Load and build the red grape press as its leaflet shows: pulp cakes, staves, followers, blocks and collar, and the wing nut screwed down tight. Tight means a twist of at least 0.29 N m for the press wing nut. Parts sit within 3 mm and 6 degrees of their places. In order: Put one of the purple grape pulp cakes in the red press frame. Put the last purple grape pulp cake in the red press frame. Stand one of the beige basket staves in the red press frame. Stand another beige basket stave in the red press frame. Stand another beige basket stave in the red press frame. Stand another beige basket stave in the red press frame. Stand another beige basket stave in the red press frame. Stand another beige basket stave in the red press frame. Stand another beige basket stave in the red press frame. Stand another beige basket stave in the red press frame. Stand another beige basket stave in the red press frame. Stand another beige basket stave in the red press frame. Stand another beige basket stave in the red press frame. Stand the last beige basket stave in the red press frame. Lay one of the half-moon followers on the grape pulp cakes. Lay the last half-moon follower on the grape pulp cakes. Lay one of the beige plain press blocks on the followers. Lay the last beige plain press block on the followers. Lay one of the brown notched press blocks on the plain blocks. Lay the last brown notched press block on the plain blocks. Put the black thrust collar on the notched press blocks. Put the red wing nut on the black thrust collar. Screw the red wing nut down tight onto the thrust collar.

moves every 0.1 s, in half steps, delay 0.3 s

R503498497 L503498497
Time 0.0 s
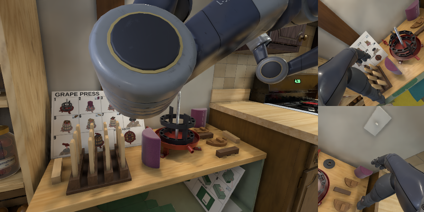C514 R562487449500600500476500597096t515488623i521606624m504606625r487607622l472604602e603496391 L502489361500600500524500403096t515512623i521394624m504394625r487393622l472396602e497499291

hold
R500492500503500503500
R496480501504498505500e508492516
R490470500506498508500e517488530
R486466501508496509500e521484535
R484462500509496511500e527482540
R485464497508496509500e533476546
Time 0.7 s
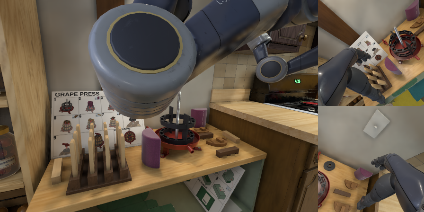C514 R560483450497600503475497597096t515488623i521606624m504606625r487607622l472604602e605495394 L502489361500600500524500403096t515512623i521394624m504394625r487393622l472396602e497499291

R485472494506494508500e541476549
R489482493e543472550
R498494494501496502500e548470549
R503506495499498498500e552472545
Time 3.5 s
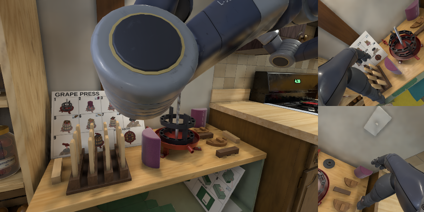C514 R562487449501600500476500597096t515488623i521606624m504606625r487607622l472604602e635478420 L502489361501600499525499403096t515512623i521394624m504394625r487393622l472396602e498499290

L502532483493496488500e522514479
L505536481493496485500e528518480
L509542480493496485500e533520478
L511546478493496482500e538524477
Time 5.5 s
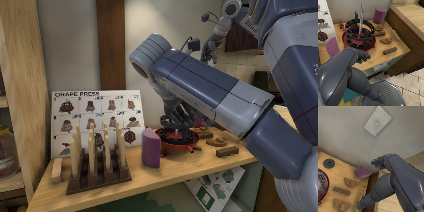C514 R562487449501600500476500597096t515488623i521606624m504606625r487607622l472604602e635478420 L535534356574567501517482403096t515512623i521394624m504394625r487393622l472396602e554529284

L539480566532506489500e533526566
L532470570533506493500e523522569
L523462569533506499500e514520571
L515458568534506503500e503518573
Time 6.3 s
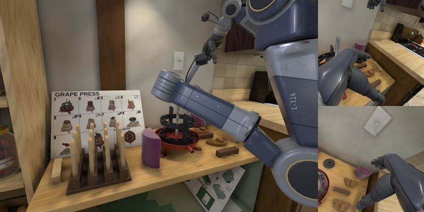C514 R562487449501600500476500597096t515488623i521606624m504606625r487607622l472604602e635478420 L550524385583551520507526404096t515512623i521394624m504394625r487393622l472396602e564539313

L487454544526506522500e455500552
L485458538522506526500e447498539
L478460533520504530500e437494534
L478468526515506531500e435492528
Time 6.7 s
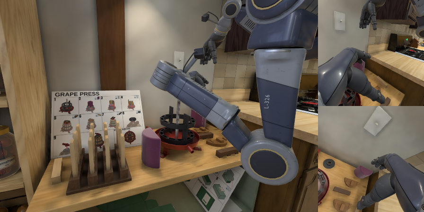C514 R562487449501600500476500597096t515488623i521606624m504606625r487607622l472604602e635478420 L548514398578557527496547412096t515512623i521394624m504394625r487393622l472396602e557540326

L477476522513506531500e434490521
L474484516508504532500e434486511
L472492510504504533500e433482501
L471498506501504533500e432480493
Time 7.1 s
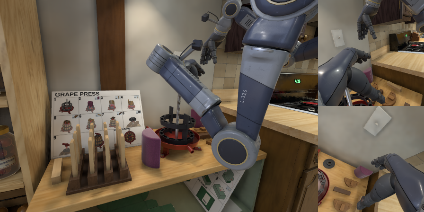C514 R562487449501600500476500597096t515488623i521606624m504606625r487607622l472604602e635478420 L542507405565569532481555419096t515512623i521394624m504394625r487393622l472396602e542539332

L469504500498504533500e435480487
L468510495497502531500e438478481
L465516492493502529500e443476475
L464522488489502527500e447474471
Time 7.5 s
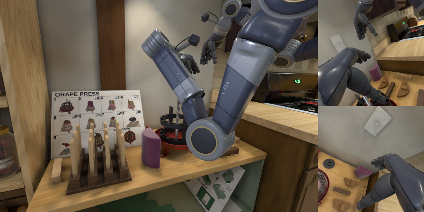C514 R562487449501600500476500597096t515488623i521606624m504606625r487607622l472604602e635478420 L535507407547583531465550421096t515512623i521394624m504394625r487393622l472396602e528534331

L466524484488500526500e452472467
L466526481488500523500e456474466
L467528478487502521500e461474465
L468528474487500519500e466474465
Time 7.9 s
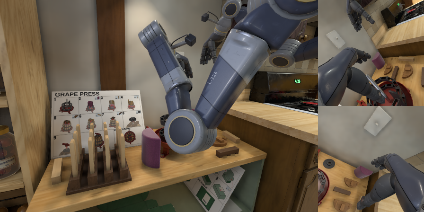C514 R562487449501600500476500597096t515488623i521606624m504606625r487607622l472604602e635478420 L526511405528593525454536419096t515512623i521394624m504394625r487393622l472396602e517529324

L470526473486500517500e471474464
L473526473487500516500e475476466
L476526473487500513500e480478470
L478524474488500510500e483480473
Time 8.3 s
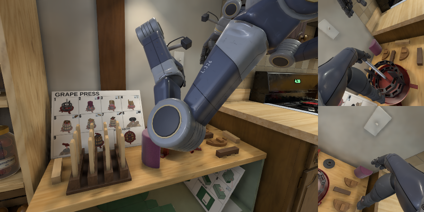C514 R562487449501600500476500597096t515488623i521606624m504606625r487607622l472604602e635478420 L518518400514598515450520416096t515512623i521394624m504394625r487393622l472396602e509523316

L480520475489500509500e485480476
L482516478491498508500e488484479
L488512482492498506500e492488484
L493510485494500505500e493490488
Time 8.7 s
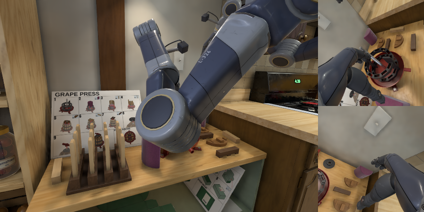C514 R562487449501600500476500597096t515488623i521606624m504606625r487607622l472604602e635478420 L511524394505600506448508415096t515512623i521394624m504394625r487393622l472396602e506519310

L495506488495500504500e494492492
hold
L500500497
hold
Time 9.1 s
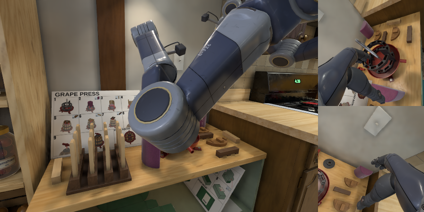C514 R562487449501600500476500597096t515488623i521606624m504606625r487607622l472604602e635478420 L508527391501600500449501414096t515512623i521394624m504394625r487393622l472396602e505517306

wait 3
L503496497
L506496498
hold
hold
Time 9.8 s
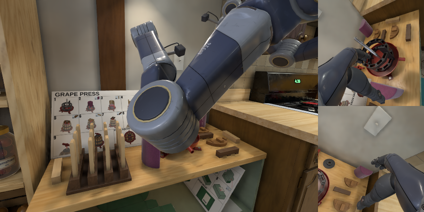C514 R562487449501600500476500597096t515488623i521606624m504606625r487607622l472604602e635478420 L508527390500600500449500414096t515512623i521394624m504394625r487393622l472396602e505517306

L503498497
B502505504
B507516514
B513530526
B517540535
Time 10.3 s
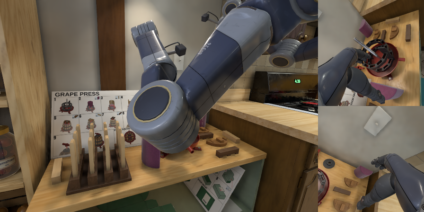C514 R562487449501600500476500597096t515488623i521606624m504606625r487607622l472604602e633478420 L508527390500600500449500414096t515512623i521394624m504394625r487393622l472396602e504517306

B519544538
B517540535
B513530526
B506514513
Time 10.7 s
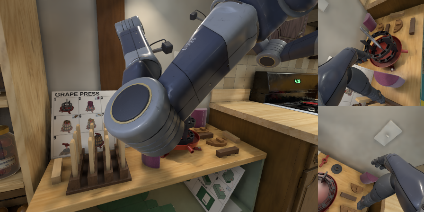C514 R537487447500600500468500595096t515488623i521606624m504606625r487607622l472604602e607478424 L488527384500600500456500410096t515512623i521394624m504394625r487393622l472396602e489517298

hold
hold
hold
hold
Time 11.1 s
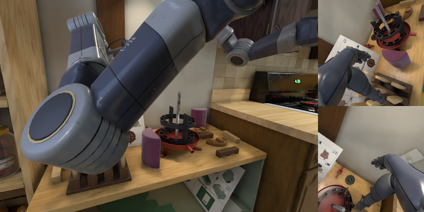C514 R515487443501600500462500592096t515488623i521606624m504606625r487607622l472604602e594478425 L471528377501600500462500407096t515512623i521394624m504394625r487393622l472396602e481517293

hold
hold
hold
hold
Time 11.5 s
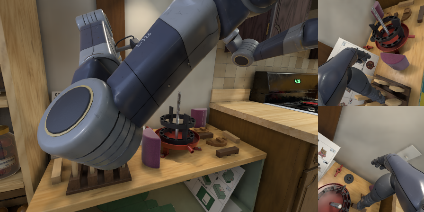C514 R518487444500600500462500592096t515488623i521606624m504606625r487607622l472604602e593478425 L473527377500600500462500407096t515512623i521394624m504394625r487393622l472396602e482517294

hold
hold
hold
Ri501500500m501500500r500484501l500495502
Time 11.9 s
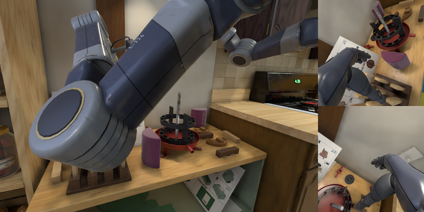C514 R518487444501600500462500592096t515488623i521606624m504606625r487607622l472604602e594478425 L473527377500600500462500408096t515512623i521394624m504394625r487393622l472396602e481517294

Ri502500500r500456492l502471507
Rm502500500r502437465l506442492
Ri502500500r503451448l507441464
Rr502477456l505465455
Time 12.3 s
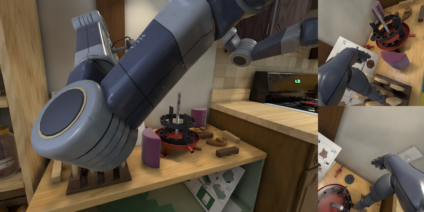C514 R517487443501600500462500592096t515488623i522606624m504606625r487598623l472601604e593478425 L472527377501600500462500407096t515512623i521394624m504394625r487393622l472396602e481517294

Rr501496479l501491468
Rl500500488
Rt500502501i500496501m500498500r500501496l501501494
R516512510500502500500t500511501i500486501m500489500r500501496
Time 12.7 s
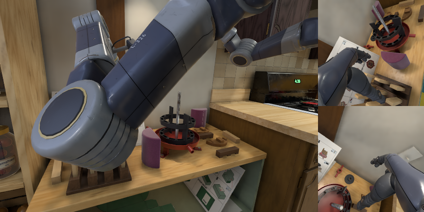C514 R517487444501600500462500592096t515488623i524605624m506606625r490540572l479538569e593478425 L473527377500600500462500408096t515512623i521394624m504394625r487393622l472396602e481517294

R532528526500504503500t500511501i500486501m500488500
R548546543500508503500t500513501i500490500m500488500l500500499
R560558554500510503500t500505500m500495500
R565566557498510504500t500505500m500495500
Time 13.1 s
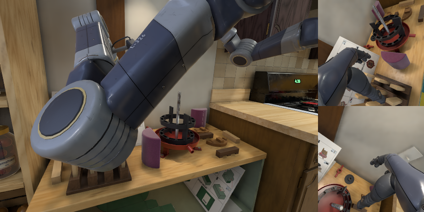C514 R519489445501600500463500593089t515494624i524596626m506600625r490540567l479539560e597480426 L473527377500600500462500407096t515512623i521394624m504394625r487393622l472396602e481517294

R568568558498510504500t500508500i500496500r500500499l500500499e569550502
R567566556500510503500t500502500i500499500m500499500r500499500e566544498
R565566557500510503500m500499500r500500501e560544492
R567566559500510503500r500500501e557544487
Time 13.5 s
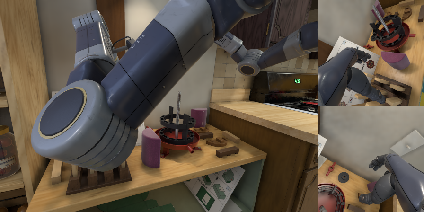C514 R531502457498600499469500595073t515503624i524590626m506591625r490540566l479539560e610492427 L473527377500600500462500408096t515512623i521394624m504394625r487393622l472396602e481517294

R567568559500512503500i500501500l500500501e554540484
R567568559500512503500e550536482
R567568559500510503500e546534480
R567566559501510504500e540532480
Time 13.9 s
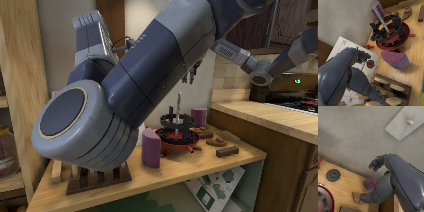C514 R545517470496600499477500597070t515505624i524589626m506590625r490540566l479539559e623501425 L473527377500600500462500407096t515512623i521394624m504394625r487393622l472396602e481517294

R567566559501512504500e535528479
R565566557500512503500e529522481
R565566557500510503500e523518484
R565566557501510504500e520514486
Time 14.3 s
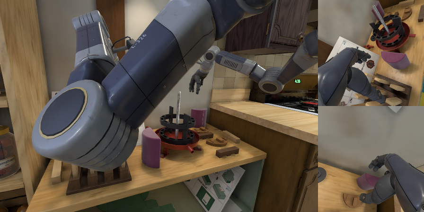C514 R559532484493600499485500599070t515505624i524589626m506590625r490540567l478539560e632508420 L473527377500600500462500407096t515512623i521394624m504394625r487393622l472396602e481517294

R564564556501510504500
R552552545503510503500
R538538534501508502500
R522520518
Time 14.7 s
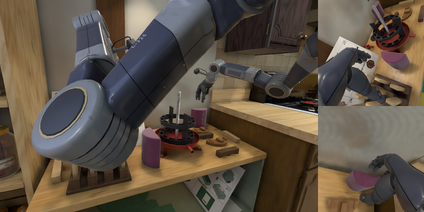C514 R573547497491600499493501600070t515505624i524589626m506590625r490540567l478539560e637511417 L473527377500600500462500408096t515512623i521394624m504394625r487393622l472396602e481517294

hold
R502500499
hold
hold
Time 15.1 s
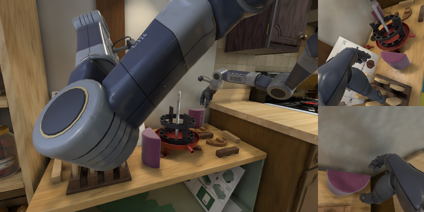C514 R580554503490599499497500600070t515505624i524589626m506590625r490540567l478539560e637512417 L473527377500600500462500407096t515512623i521394624m504394625r487393622l472396602e482517294

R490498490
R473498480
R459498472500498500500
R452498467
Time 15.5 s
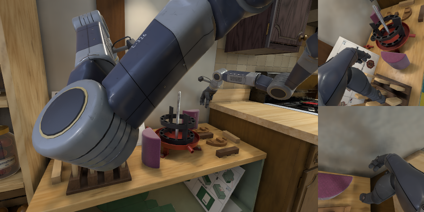C514 R580554503490599500497500600070t515505624i524589626m506590625r490540567l478539560e637512417 L473527377500600500462500407096t515512623i521394624m504394625r487393622l472396602e482517294

R456498469500498500500
R467500475
R481500487e494496505
hold
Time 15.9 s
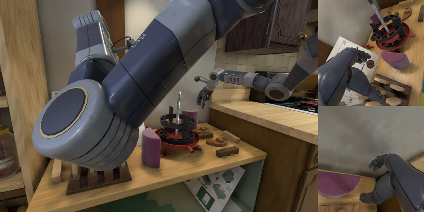C514 R570554497490599500496500600070t515505624i524589626m506590625r490540567l478539560e633513416 L473527377500600500462500407096t515512623i521394624m504394625r487393622l472396602e481517294

hold
hold
R492498491498498501500
R480498482498496501500
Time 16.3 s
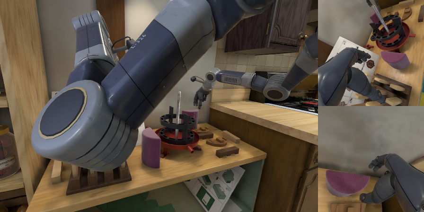C514 R567554495490599499496500600070t515505624i524589626m506590625r490540567l478539560e632513416 L473527377500600500462500408096t515512623i521394624m504394625r487393622l472396602e481517294

R476498481500496500500
R479500484
R490500490500498500500
hold
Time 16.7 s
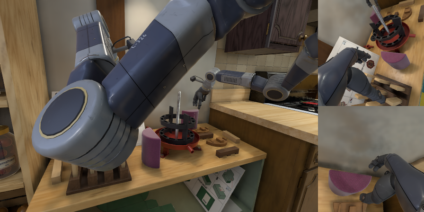C514 R564554493489599498494501600070t515505624i524589626m506590625r490540567l478539560e631513416 L473527377500600500462500408096t515512623i521394624m504394625r487393622l472396602e481517294

hold
hold
hold
R500498497
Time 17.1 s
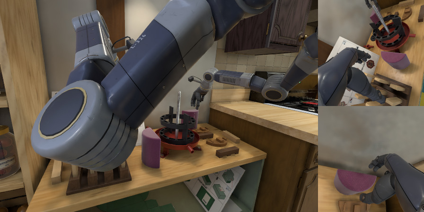C514 R562554491490599498493501600070t515505624i524589626m506590625r490540567l478539560e631513416 L473527377500600500462500407096t515512623i521394624m504394625r487393622l472396602e481517294

R499498498
hold
hold
hold
R502520496501500502500
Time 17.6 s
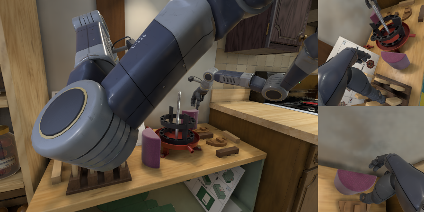C514 R561554491490599498493501600070t515505624i524589626m506590625r490540567l478539560e630513416 L473527377500600500462500407096t515512623i521394624m504394625r487393622l472396602e481517294

R502540496503502500500
R502546496
R502538499
R502524499
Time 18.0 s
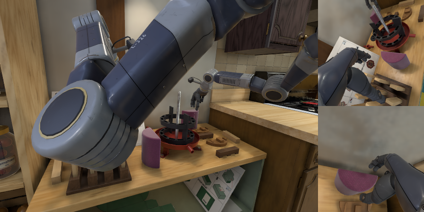C514 R561558491489599499493500600070t515505624i524589626m506590625r490540567l478539560e630515415 L473527377500600500462500407096t515512623i521394624m504394625r487393622l472396602e481517294

hold
hold
hold
Rt500505500i500496500m500495500
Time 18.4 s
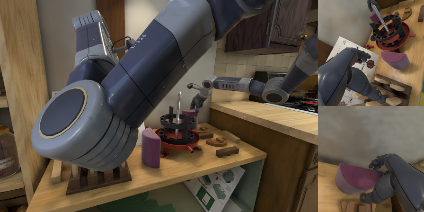C514 R561564491490599500493500600070t515505624i524589626m506590625r490540567l478539560e629516414 L473527377500600500462500407096t515512623i521394624m504394625r487393622l472396602e481517294

hold
Ri500496500m500495500
Rt500504500i500496500m501500500
Rt500504500i500496500m500501500
Rt500504500i500496500
Rt500499500i500495500
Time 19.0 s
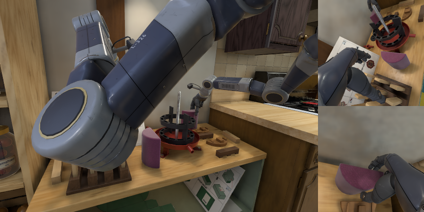C514 R561564491489599500493500600062t515509624i524585626m506586625r490540567l478539560e629516414 L473527377500600500462500407096t515512623i521394624m504394625r487393622l472396602e481517294

Ri500495500
Rt500499500i500500499
Rt500514499i499494499m500493499r500500498l501500498
Rt502529495i499487498m500486498r500500497
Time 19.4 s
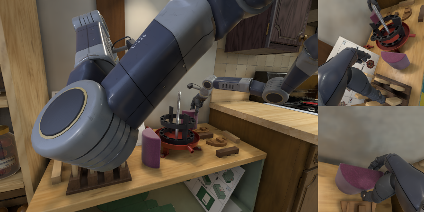C514 R561564491489599500494500600059t515510624i524580626m506588625r490540567l478539560e629516414 L473527377500600500462500407096t515512623i521394624m504394625r487393622l472396602e481517294

Rt503538490i498482497m500482496l501500497
R503484497i498482497m500482496r500500497l501500497
R502460499t504537490i498479496m499480496r500500497
R499432496501494502500r500500497l500500498e510480515
R496412483501484502500r500500497l500500498e517478517
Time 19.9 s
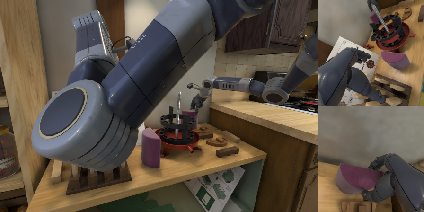C514 R561564491490599499493500600053t514515624i524579625m506585625r490540564l479539557e629517414 L473527377500600500462500407096t515512623i521394624m504394625r487393622l472396602e481517294

R490410466500476500500r500500497l500500498e519482513
R487418459498468501500e519486510
R484426456498462501500r500501497l500501498e518486509
R486430455500460500500e516484510
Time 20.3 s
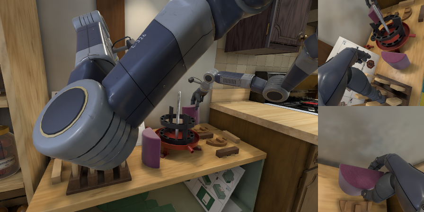C514 R560550489490599499486499599052t516514625i523579625m506584625r490540560l479540555e633513416 L473527377500600500462500407096t515512623i521394624m504394625r487393622l472396602e482517294

R486430455500462500500e513480513
R485432453498462501500t502538489r499501499l500501499e509480514
R485436453498462501500e507478515
R485444453498462501500e504480515
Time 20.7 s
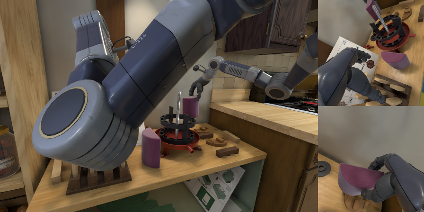C514 R557535479491600496459500591052t516514625i523578625m506584625r490540557l479540552e636510418 L473527377500600500462500407096t515512623i521394624m504394625r487393622l472396602e481517294

R484450456498462501500r500502499l500501499e502482512
R486458455498462501500e499484511
R485464453498462501500e498486510
R485474453498462501500e496488508
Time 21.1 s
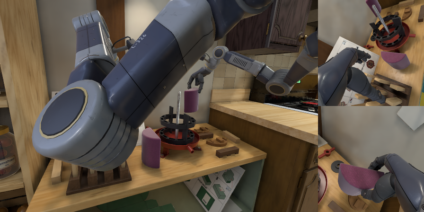C514 R553524469492599493435500576052t515514625i523578625m506584625r490541557l478541552e637506421 L473527377500600500462500407096t515512623i521394624m504394625r487393622l472396602e481517294

R483478454500462500500
R485486453500462500500
R485494453498462501500
R485498453498462501500
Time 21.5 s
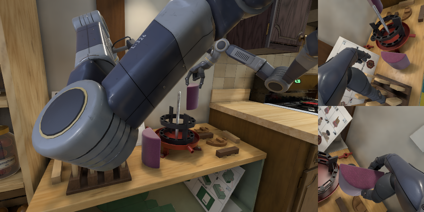C514 R550517459494599491416500554052t515514625i523578625m506584625r490543556l478542551e637504422 L473527377500600500462500408096t515512623i521394624m504394625r487393622l472396602e481517294

R485500453498462501500
R487502453498462501500
R481504451498462501500
R469508450500464500500
